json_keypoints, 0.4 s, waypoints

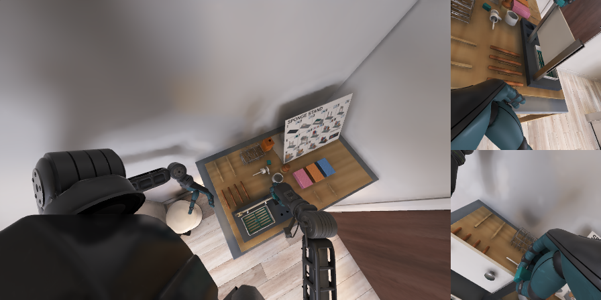R 413 -40 214, 6 0 -100, 30 95 2, 15, tips 15 33 124, 24 62 124, 7 62 124, -10 43 55. L 126 136 113, -54 -72 -43, -81 30 50, 96, tips 15 12 123, 21 -106 124, 4 -106 125, -13 -107 122. Base. Camera 197 45 887, 25 30 -92, 77 -64 0
{"right": {"points": [405.5, -40.0, 333.3, 408.1, -56.8, 213.2, 418.4, -23.9, 213.8], "thumb": [14.8, 32.6, 124.0], "index": [23.7, 61.7, 124.3], "middle": [7.0, 62.5, 123.7], "ring": [-10.4, 43.3, 55.2]}, "left": {"points": [190.9, 222.4, 165.1, 79.2, 153.3, 142.3, 173.0, 118.2, 83.9], "thumb": [15.1, 12.0, 123.1], "index": [21.1, -105.7, 124.2], "middle": [4.0, -106.2, 125.3], "ring": [-12.5, -106.9, 121.5]}, "base": [0.0, 0.0, 0.000]}

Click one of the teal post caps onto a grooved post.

{"right": {"points": [404.5, -40.1, 331.7, 409.5, -49.9, 211.8, 415.6, -30.4, 212.2], "thumb": [19.8, 67.5, 108.1], "index": [21.9, 46.3, 118.8], "middle": [5.8, 48.5, 117.9], "ring": [-10.4, 42.9, 55.6]}, "left": {"points": [189.7, 222.5, 165.3, 78.0, 153.4, 142.6, 171.8, 118.3, 84.1], "index": [21.1, -105.6, 124.2]}}
